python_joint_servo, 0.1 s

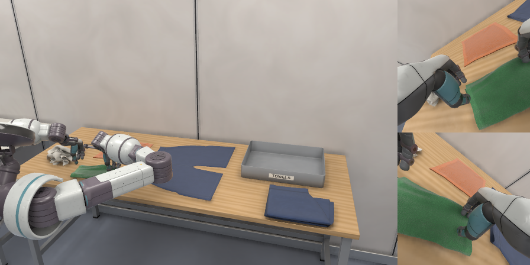R joints 128 41 -91 112 57 -76 71, 778 -66 833, -2 0 -100, 100 7 -2, 36, tips 22 30 153, 30 86 155, 5 87 154. L joints -42 131 82 118 58 -80 83, 762 148 872, 3 0 -100, -98 -17 -3, 36, tips 21 -30 153, 30 -86 154, 6 -86 154. Torso joints 251. Base. Camera -722 -1092 1799, 87 29 -40, 31 -95 -2
right.servo_j([2.240, 0.719, -1.588, 1.952, 0.994, -1.326, 1.239])
right.gripper.move(0.036)
right.move_thumb(0.022, 0.030, 0.153)
right.move_index(0.030, 0.086, 0.155)
right.move_middle(0.005, 0.087, 0.154)
left.servo_j([-0.735, 2.293, 1.429, 2.057, 1.005, -1.392, 1.456])
left.gripper.move(0.036)
left.move_thumb(0.021, -0.030, 0.153)
left.move_index(0.030, -0.086, 0.154)
left.move_middle(0.006, -0.086, 0.154)
torso.move(0.251)
base.move(0.000, 0.000, 0.000)

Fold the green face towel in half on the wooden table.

right.servo_j([2.252, 0.724, -1.578, 1.955, 1.003, -1.339, 1.229])
right.gripper.move(0.038)
right.move_thumb(0.022, 0.029, 0.153)
right.move_index(0.030, 0.087, 0.155)
right.move_middle(0.006, 0.090, 0.156)
left.move_index(0.030, -0.087, 0.154)
left.move_middle(0.006, -0.087, 0.154)
